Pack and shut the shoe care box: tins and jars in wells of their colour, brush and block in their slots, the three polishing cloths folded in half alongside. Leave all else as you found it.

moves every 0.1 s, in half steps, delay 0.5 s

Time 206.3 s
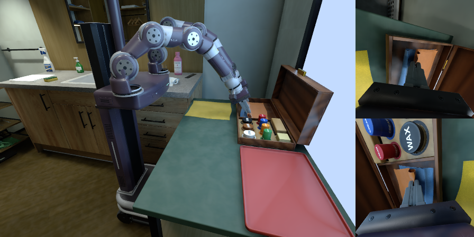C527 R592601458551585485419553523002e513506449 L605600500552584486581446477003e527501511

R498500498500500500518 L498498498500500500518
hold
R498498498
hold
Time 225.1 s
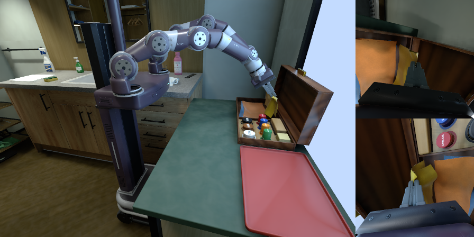C527 R617577451558580484423560522002e520506444 L630576493558580484577440478003e538492508

R472524503500500502500 L473524509502500502500
R473524505 L473524507
R473524505500502502500 L475522507500498502500
R474524503 L475524509
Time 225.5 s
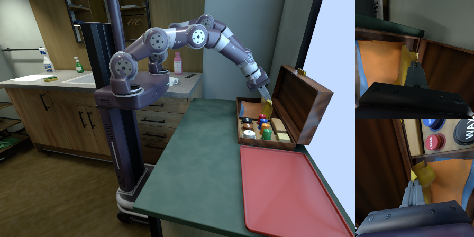C527 R612581452557581485422559522002e518505444 L625580494556581484578441478003e537492509

R474524503500500502500 L473524509
R474524505501500504500 L473524509502500502500
R472524503 L471522508503500504500
R472524503501500504500 L471524508
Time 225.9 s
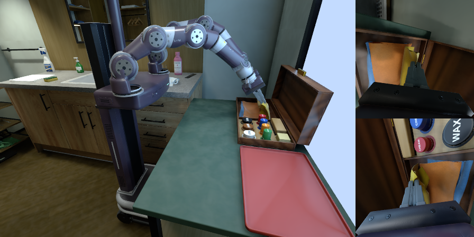C527 R607586454556581485422558522002e517504445 L621585496556582485579442478003e536493509

R473524505 L473524509
R471524506501500504500 L473522509503500504500
R473522505 L473520509
R474520503501500504500 L475520507501498504500
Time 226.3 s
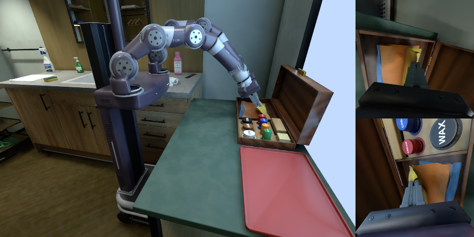C527 R602591455555582485421557522002e515505446 L616590497555582485579443478003e533495510

R474518503 L475518507
R476516503501500504500 L477516507502500502500
R478512502 L479514506502500502500
R480512502 L481510506
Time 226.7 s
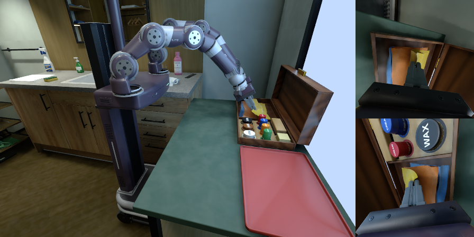C527 R597596456553583485420555522002e514505447 L611595498553584485581445477003e531498511

R484510501 L485508505
R488506500 L487506505
R490502500
hold
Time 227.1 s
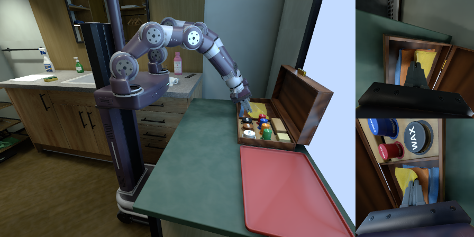C527 R593600457551585486418553523002e513506448 L607599500551585486581447477003e529500511

hold
hold
R495500497500502500517 L496500501502500500518
hold
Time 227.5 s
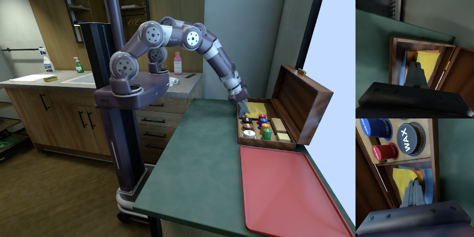C527 R591601458551585486418553523002e512506448 L604600500551585486582447478003e527501512

R498498498500500500500
hold
hold
hold
hold
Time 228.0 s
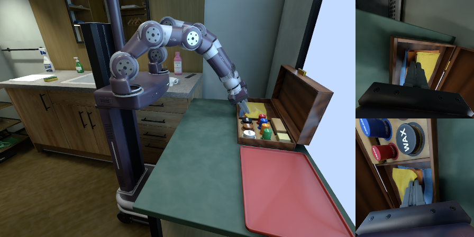C527 R591602458551585486418553523005e512506449 L605600500551585486582447477017e527501512

hold
R496494501 L496494499
R494488501 L494488499
R490484500 L492482502
R488480500500500500503 L488478502
R486472501500500502500 L484472501500500502500
R480464500501500504506 L482462500501500506508
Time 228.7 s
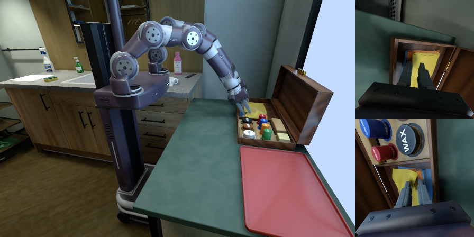C527 R591602458551585486418553523019e512506449 L604601501551585487582447477021e527501512

R473452499503500507500 L477450498502500510500
R466444494504500511507 L473442495502498512507
R456442484503500514500 L475436489498492511500
R448448472503502516505 L484436481493484507505
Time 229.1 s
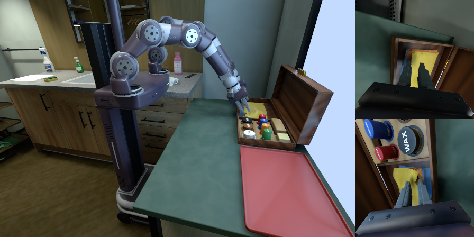C527 R589599458551585486418553523022e511503449 L603598501551585487582447477021e526498512

R443462460505502513500 L497444472486478503500
R442474452504504509505 L510454466484474499506
R441482448502504508500 L515458462481472498500
R443484448502504508506 L515458464481472498505
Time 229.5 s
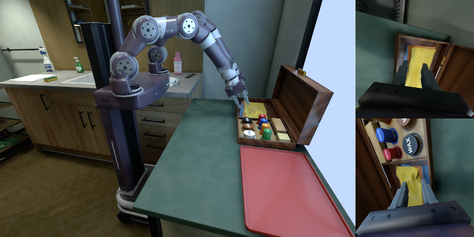C527 R584589458547587487416548524035e508493447 L599588501546588488585452477036e526485511

R443484448502502508500 L515458464481472498500
R443482450502502508505 L517458464483472495505
R443484450502504508500 L519460462483472495500
R443486448502504508505 L519460462481472496505
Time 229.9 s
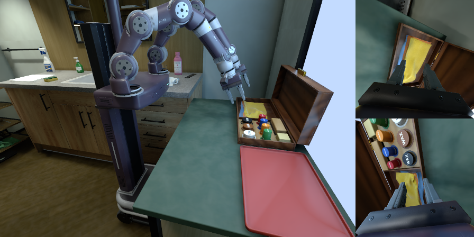C527 R573581451539591489413541526045e501481442 L598576495546588487588453494047e524475509

R443488448502504508500 L523460459479474496500
R445490448502502508505 L524460457479474496505
R447490447502502508500 L526462454479474496500
R449492447502504508504 L528464454479474498505
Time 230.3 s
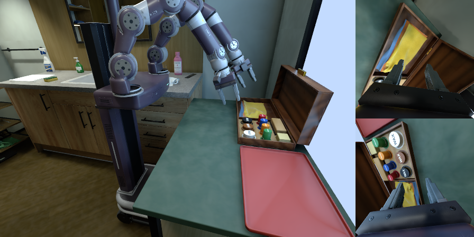C527 R562577441535593490411536528056e495473436 L602568488551585485586452519057e522471506

R451494446502504508500 L531464451477474498500
R451494446501504506505 L535464450477474496504
R451494446501504506500 L535464448477476496500
R448494445501502506505 L535466448477476496505
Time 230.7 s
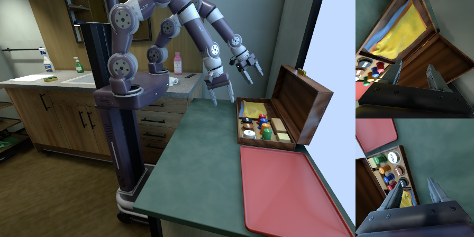C527 R550575430530595491410531531066e488467430 L607560479556581483578454542067e522470502

R450496444500502508500 L535464448477474496500
R451496446500504508505 L535464450477474496505
R451496446501504506500 L535466450476476494500
R451496446501504506504 L535466450475476495504
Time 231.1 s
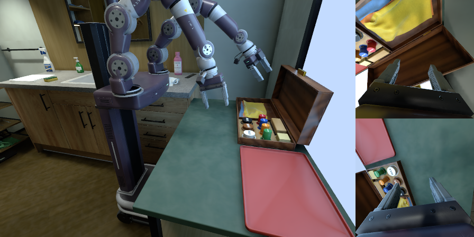C527 R540574419525596492410527533075e483463424 L614553469561577482568462563076e523471498

R451496446501504506500 L536468452475476497500
R453496448501504506503 L536474454477476496504
R458496453501502506500 L535490463477478496500
R464498460499502506500 L531504473479482496500
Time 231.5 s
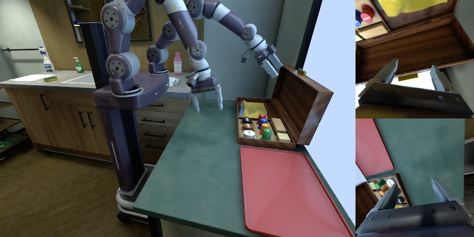C527 R530573407521598492409522535085e478460419 L622545458565573481553473580086e525475493

R472498473499504504500 L526512485483486497500
R482498483 L517508493489492498500
R490498492 L508504498494496499500
L500500500
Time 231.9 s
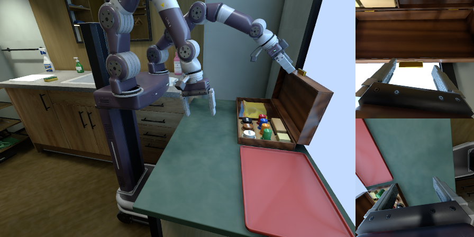C527 R520572396517598494409518538092e473458414 L630539448570568481537488592094e528482488

hold
hold
L498498502
hold
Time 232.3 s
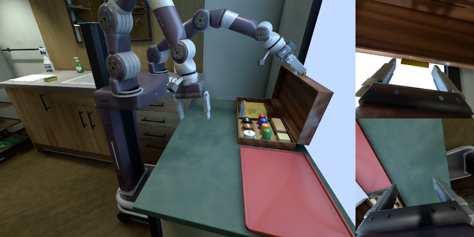C527 R514572390515599494410516540092e471457412 L635541443573565480527499596094e532489485

L499498504
R498498502
L499498504
hold
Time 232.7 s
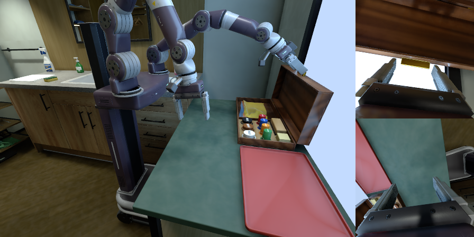C527 R514572390514599494410516540092e471457412 L636541443573565480526500596094e532490485

hold
hold
L500498500
L504500499
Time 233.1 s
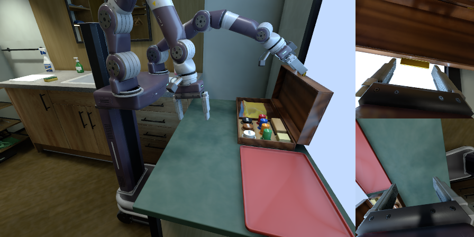C527 R514572390514599494410516540092e471457412 L636541443573565480526500596094e532490485

L506504499
L510506500
L512506498
L510504498
L508502498500500498500
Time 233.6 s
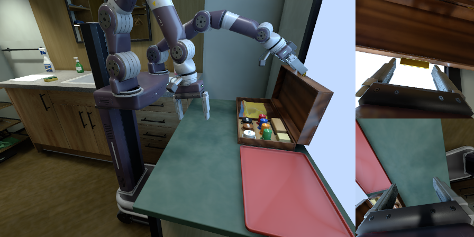C527 R514572390514599494410516540092e471457412 L636541443573565480526500596094e533490485

L504502501
hold
hold
L498498500
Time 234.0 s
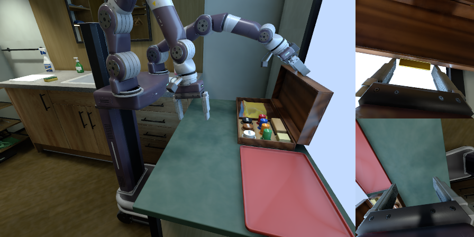C527 R514572390514599494410516540092e471457412 L639543443573565480526500596094e535494484

hold
hold
L498500502500500500495
L499500504
hold
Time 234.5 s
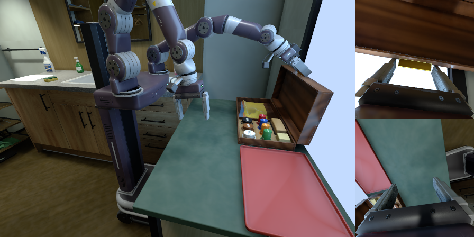C527 R514572390514599494410516540092e471457412 L640543442574565480526500596094e536496484

L496498503500500500495
hold
L498498502500500500495
L498498502
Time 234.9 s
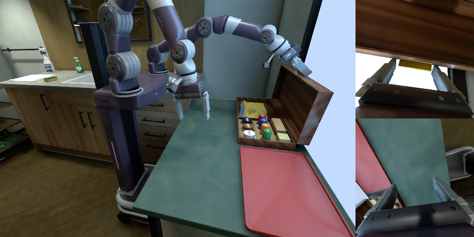C527 R514572390514599494410516540092e471457412 L640544442574565480526500596094e536497484

L498498502500500500495
hold
hold
hold
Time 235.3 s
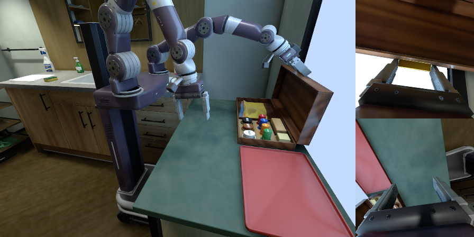C527 R514572390514599494410516540092e471457412 L640544442574565480526499596084e536497484

L493496503
L485496507
R498498502 L473494509
L464494513
L460496514
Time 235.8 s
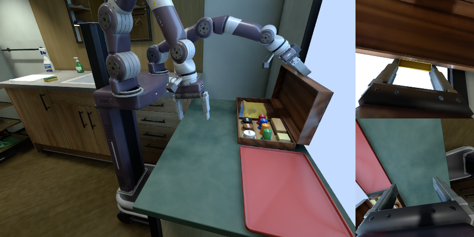C527 R514572390514599494410516540092e471457412 L640544442573565480526500596080e536497484

L460498514
L460500514501500504500
L458502514
L458504514503500504500
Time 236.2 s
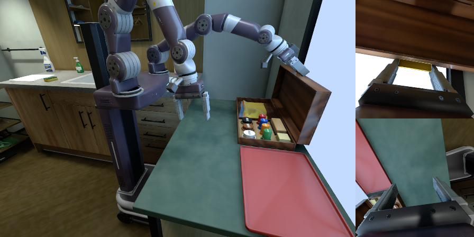C527 R514572390514599494410516540092e471457412 L638543443574564480526500596080e534492484

L460504514503500506500
L460506514503500506500
L460508514
L460510514503500506500
